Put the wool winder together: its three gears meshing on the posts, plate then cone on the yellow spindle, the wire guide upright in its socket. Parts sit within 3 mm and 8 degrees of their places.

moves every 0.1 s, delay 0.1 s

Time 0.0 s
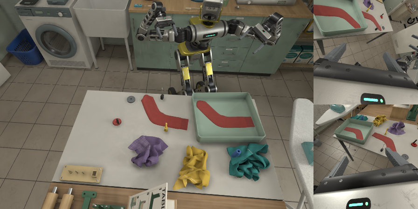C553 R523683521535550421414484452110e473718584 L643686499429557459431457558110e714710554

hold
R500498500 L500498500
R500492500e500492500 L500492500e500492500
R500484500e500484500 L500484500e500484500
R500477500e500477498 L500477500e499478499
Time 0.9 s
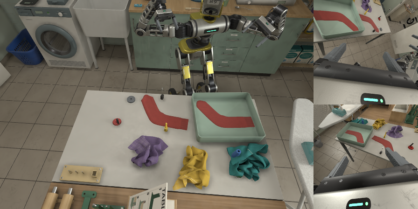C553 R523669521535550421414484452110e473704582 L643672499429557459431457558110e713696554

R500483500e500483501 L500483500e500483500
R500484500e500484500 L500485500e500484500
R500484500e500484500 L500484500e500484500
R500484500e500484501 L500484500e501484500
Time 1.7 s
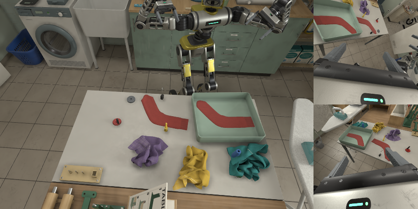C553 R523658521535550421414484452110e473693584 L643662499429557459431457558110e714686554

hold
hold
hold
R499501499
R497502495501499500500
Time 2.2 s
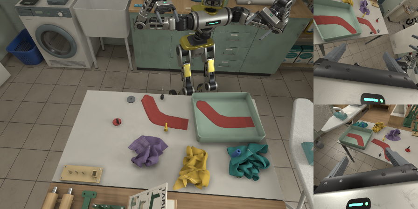C553 R523658521535550421414484452110e473693584 L643661499429557459431457558110e714685554

R494504491502497501500
R491508486504496501500
R487512481505496501500
R484517477505495501500
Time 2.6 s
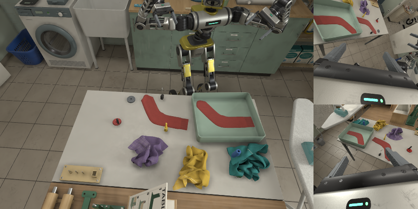C553 R519662515538555426417486447110e473694583 L643661499429557459431457558110e714685554

R481523475505494501500
R477529473506494502500
R475536472507494502500
R474543474507494502500
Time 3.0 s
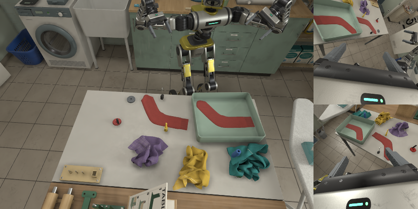C553 R508676502545563437423491436110e474695584 L643661499429557459431457558110e714685554

R472550477507495502500
R472554481507495502500
R473557486507496502500
R475558492506496502500e502506506
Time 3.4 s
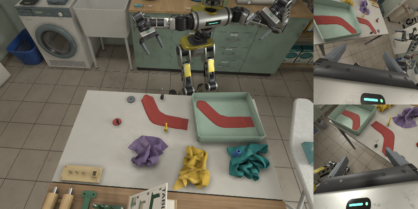C553 R498697495548569446428495431110e474695587 L643661499429557459431457558110e714685554

R478555498506496503500e502508505
R482550501505496503500
R485543504505497502500
R489534505504498502500
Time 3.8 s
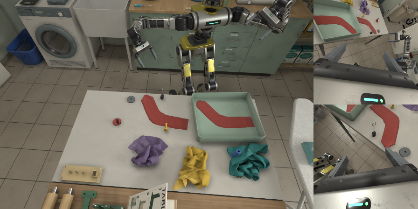C553 R490719495548575455433499426110e475697589 L643661499429557459431457558110e714685554

R492523504503499501500
R496512503502499501500
hold
hold
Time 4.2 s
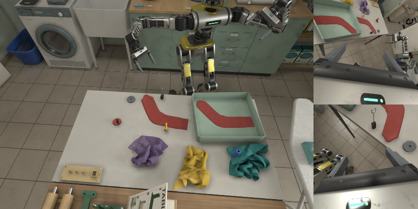C553 R488725496548577458434500425110e475697589 L643661499429557459431457558110e714685554

hold
B500500498
B500500491
B500500478
R499500500 L499500500 B500500464
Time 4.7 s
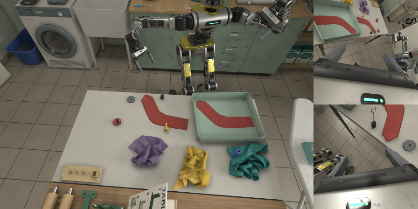C553 R486725498547577457432500426110e475697593 L641661498428557460432457560110e713685551

B500500451
R499500501 B500500441
L499500500 B500500433
B500500428
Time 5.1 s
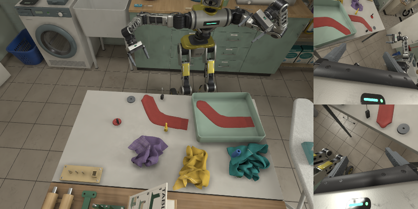C553 R470725520538577449420500440110e476697614 L622661492422557474444457571110e703685532

B500500426
B500500427
B500500430
B500500436
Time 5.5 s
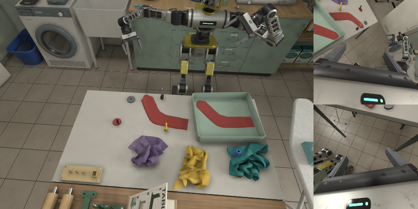C553 R457725547528577442410500457110e483697640 L601661489419557490459457580110e686685510

B500500445
B500500457
B500500469
B500500482
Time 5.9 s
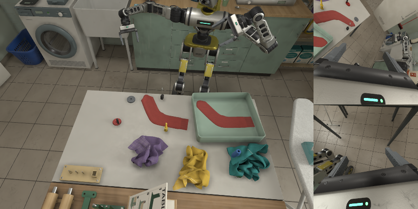C553 R451725569519577439404500471110e490697655 L585661489418557502472457586110e674685498

R500500498 L502500499 B502500496
B509500509
L501500499 B519500519
R500501499 B530501528
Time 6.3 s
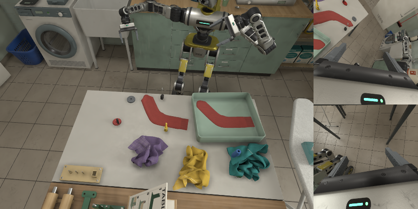C553 R450725564519577439405500470110e488697650 L585661486418557501471457586110e674685496

R500501498 B540501537
B548502546
B555503553
L501501499 B561503558
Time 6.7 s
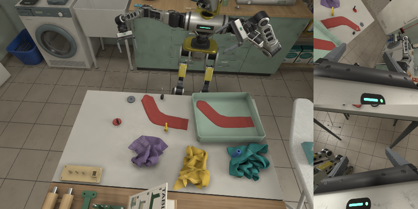C553 R451725525527577442409500458110e477697615 L594661466419557491460457581110e682685488

R501500499 B565503561
B567504563
B567504564
B565504563
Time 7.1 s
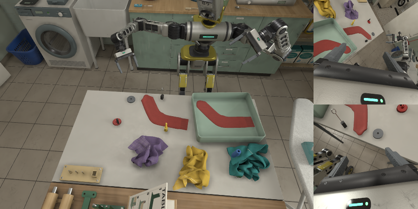C553 R459725477536577447418500443110e469697564 L610661442421557477447457573110e695685478

B562504559
B558503555
B552502549
B543502542
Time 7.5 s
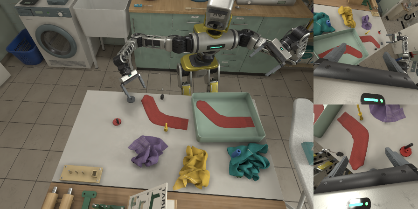C553 R479725424546577455430500429110e470697518 L634661419427557463434457562110e708685471

B534502533
R499499502 B524501523
L499499501 B514500513
R498500502 L498499501 B505499507
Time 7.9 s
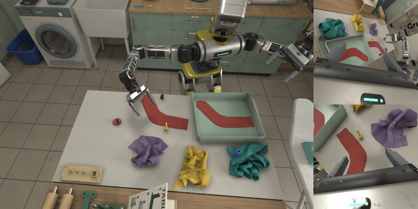C553 R489725405549577459436500423110e474697498 L644661411430557457430456557110e714685469

B500500509
B499500520
R501499499 L501500500 B500500533
B501500545
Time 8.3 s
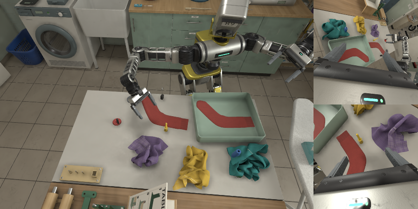C553 R493725401551577461439500421110e474697491 L648661414432557454428457554110e716685476

R501500499 B501500554
L501500500 B500500563
R501500500 B500500569
Re500503500 L501500501 B500500574
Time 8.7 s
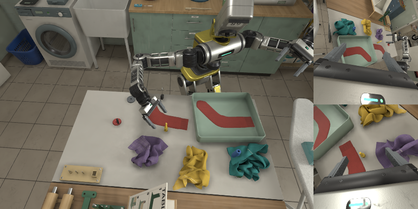C553 R513725385557577470453500412110e480697469 L663661424441557443419457541110e720685498

B500500577
B500500577
B500500576
B500500573
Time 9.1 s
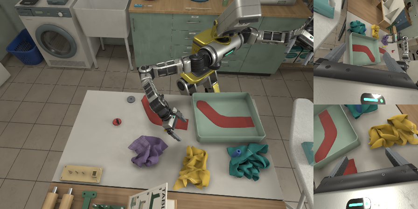C553 R548725368562577486478500403110e492697443 L683661445457557430412457518110e718686527

B500500567
R500500500 B500500560
L499500499 B500500551
B500500541
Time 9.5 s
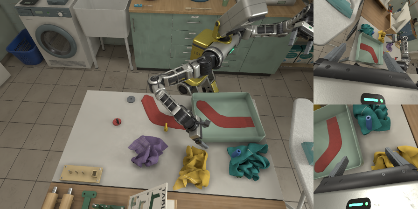C553 R572725362564577496494500400110e506697425 L692661460470557424410457503110e713686549

R499500500 B500500530
B500500518
R498500500 L499500499
hold
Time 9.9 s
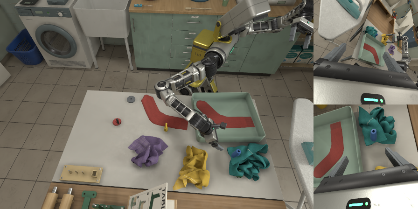C553 R583725360564577501502500400110e511697420 L695661468476557422410457496110e710686556

hold
hold
R504507491500500500460
R509514481500500500460
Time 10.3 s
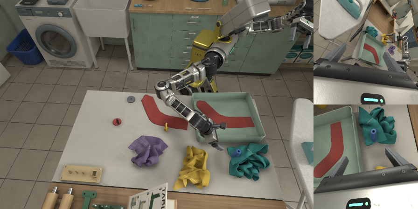C553 R583726359564577501502500400102e511697419 L695661468476557422410457497110e710685556

R514521470500499500460
R517526464500499500486
R519529461
R519529460
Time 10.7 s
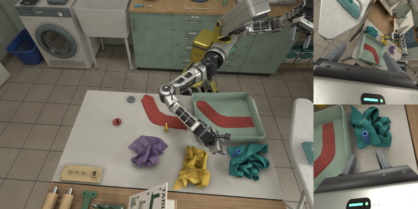C553 R590737345564577503503501400057e520695406 L695661467476557422410457496110e710685556

R518528460499499500500
R518527462
R514523468
R510516477
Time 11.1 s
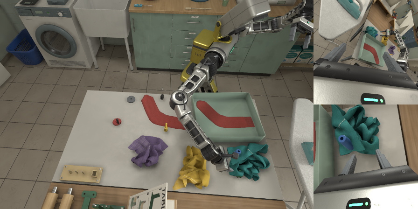C553 R597747330564576504505501400057e535690392 L695661467476557422410457496110e710685556

R505508487
hold
hold
R500500500
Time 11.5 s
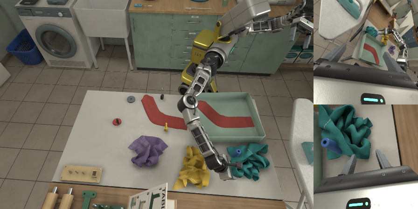C553 R599750326564576503504500400057e539690389 L695661467476557422410457496110e710686556

hold
hold
R505507501
R510513501
R513515501
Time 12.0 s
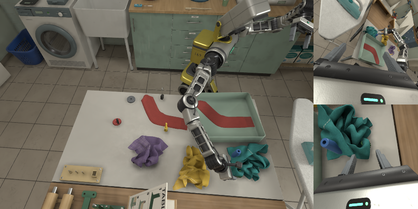C553 R600752326564576503504500400057e541689389 L695661467476557422410457496110e710686556

R512514501
R510510502
R509506501
R508504501
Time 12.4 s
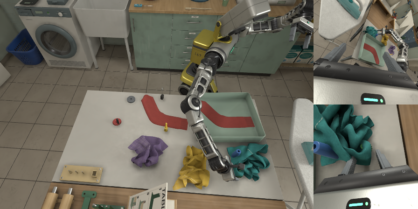C553 R606758326564576503504500400057e544689387 L695661467476557422410457496110e710686556

R508503500
hold
hold
R503502501500499500500
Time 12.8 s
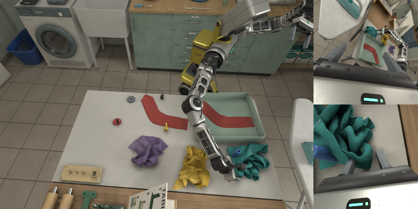C553 R607758326564577502504500400057e545689386 L695661468476557422410457497110e710686556

hold
hold
R501501500500500500473
R500500500
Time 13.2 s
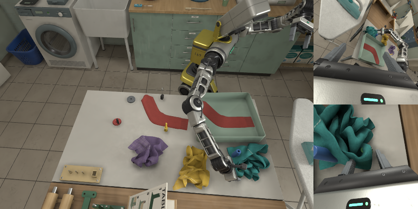C553 R607758326564577503505500400057e546689386 L695661468476557422410457496110e710686556

hold
R498500500
R494499499
R489499499
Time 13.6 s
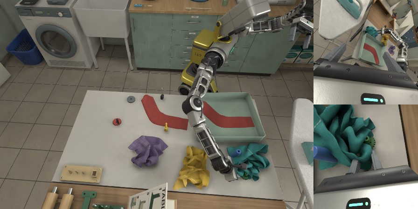C553 R607758326564577503505500400030e545689387 L695661467476557422410457496110e710686556

R482499499
R477500499
R473500499
R472500499
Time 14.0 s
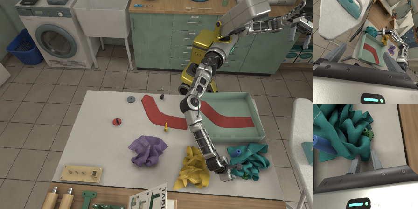C553 R597758326564577503504500400030e541690389 L695661467476557422410457496110e710685556

R473500499
R477500499
R487500499
hold
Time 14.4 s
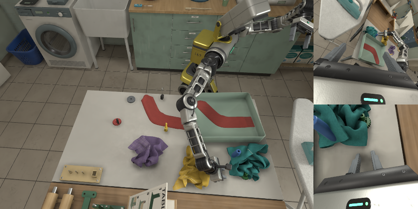C553 R588758325564577503504500400030e538690390 L695661467476557422410457496110e710686556

R500500500
hold
hold
R509496497500500497540
R519493494500500493540
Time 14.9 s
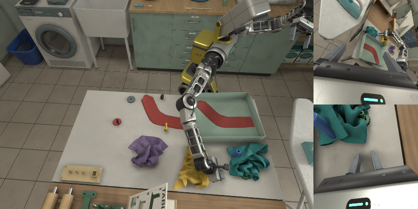C553 R588757325565576503504500400032e539690390 L695661467476557422410457496110e710686556

R525492493501500491532
R527493493501500490500
R528497496500500489500
R528502499500500489500
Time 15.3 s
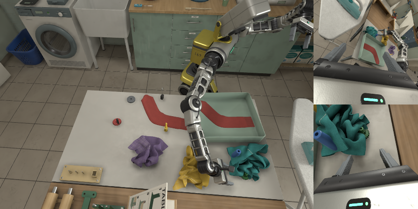C553 R599754322575567503505500400079e546691386 L695661467476557422410457496110e710685556

R527503501500500492500
R526503501500500494500
R525503502
R524504501
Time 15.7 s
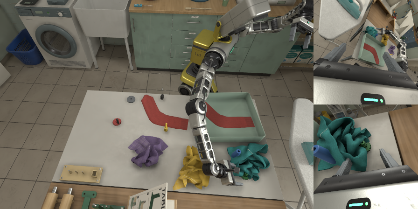C553 R611756323582558504505500400079e552693384 L695661467476557422410457496110e710685556

R521503501
R516503500
R512503500
R509502501
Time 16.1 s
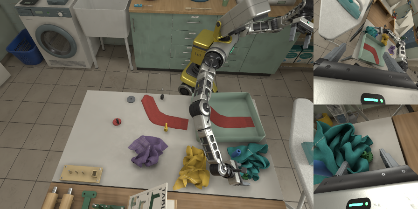C553 R619757323582558504505500400079e556693383 L695661467476557422410457496110e710685556

R505501500
hold
hold
hold
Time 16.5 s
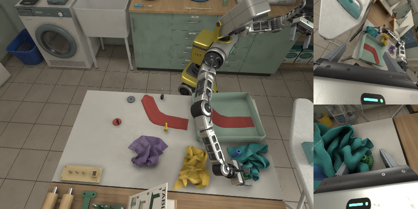C553 R621757323582558504505500400079e556694383 L695661467476557422410457496110e710686556

hold
R499500500500500500497
hold
hold
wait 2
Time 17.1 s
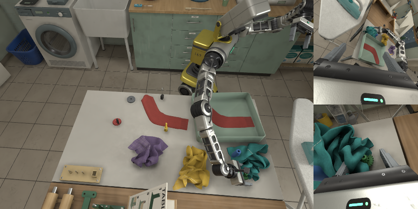C553 R621757323582558504505500400076e556694383 L695661467476557422410457496110e710686556

R500500500500500500497
hold
R500500500500500500497
hold
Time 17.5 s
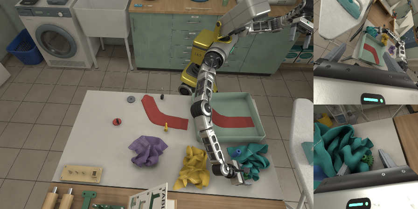C553 R621757323582558504505500400070e556694383 L695661467476557422410457496110e710686556

R500500500500500500497
hold
R500500500500500500497
hold
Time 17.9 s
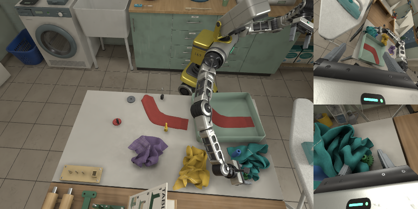C553 R621757323582558504505500400064e556694383 L695661467476557422410457496110e710686556

R500500500500500500497
hold
R500500500500500500497
hold
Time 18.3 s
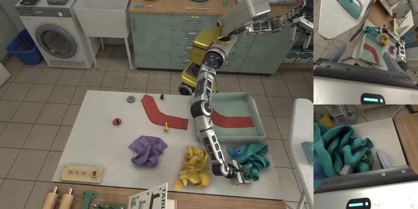C553 R621757323582558504505500400058e556694383 L695661467476557422410457496110e710686556

R500500500500500500497
hold
R500500500500500500497
hold
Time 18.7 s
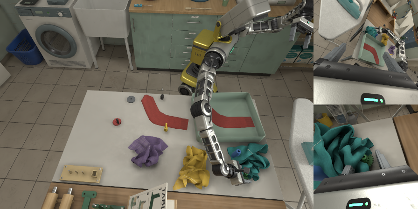C553 R621757323582558504505500400052e556694383 L695661467476557422410457496110e710686556

R500500500500500500497
hold
R500500500500500500497
hold
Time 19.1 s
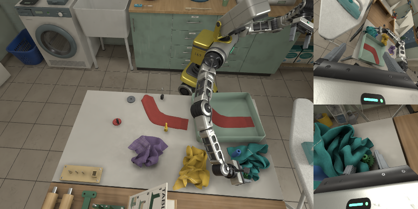C553 R621757323582558504505500400047e556694383 L695661467476557422410457496110e710686556

R500500500500500500497
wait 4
R495500500
R488500500
R481500499
R477500499
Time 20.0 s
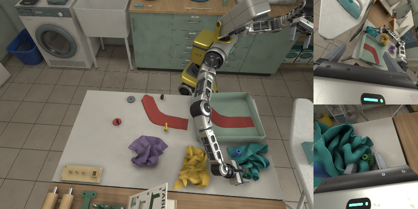C553 R617757323582558504505500400046e554694383 L695661467476557422410457496110e710686556

R475500499
R474500499
R476500499
R478500499
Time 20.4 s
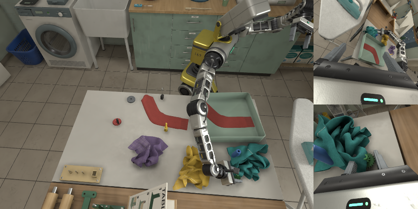C553 R605757323582557503504500400046e550694385 L695661467476557422410457496110e710686556

R487500499
hold
hold
R500500500
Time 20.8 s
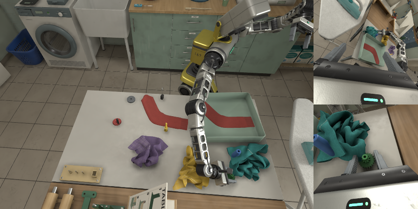C553 R602757322582557504505500400046e550694385 L695661467476557422410457496110e710686556

hold
hold
R500500500500500500509
hold
hold
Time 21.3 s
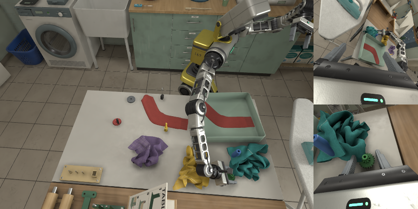C553 R602757322582557504505500400055e550694385 L695661467476557422410457496110e710686556

hold
R500500500500501501500
R499499500501503503500
R499498500502505505500
R498498500502509508500
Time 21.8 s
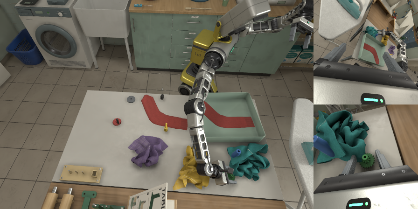C553 R601757322579561501500501400055e547692386 L695661467476557422410457496110e710686556

R498497500502511510500
R498496499502512511500
R498496499502512511500
R497496499502512512500
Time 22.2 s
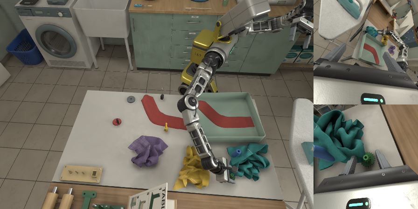C553 R601756322568573490483503402055e538690390 L695661467476557422410457496110e710686556

R497496499502512512500
R497496500502513511500
R497496500502512511500
R497497500502510509500
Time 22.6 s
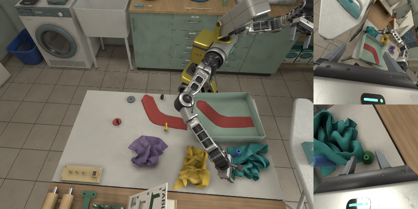C553 R599753322550584481463501407055e535689392 L695661467476557422410457496110e710686556

R498498500501507507500
R498499500
R499499500500501501500
hold
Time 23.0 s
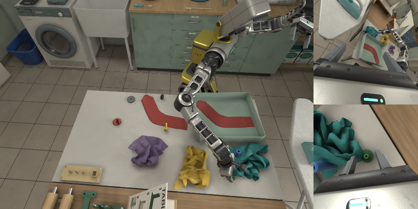C553 R599753322545587479459500409055e535689392 L695661467476557422410457496110e710686556

hold
hold
R500501500500500500460
R500501500500500500460
R500500500500500500462
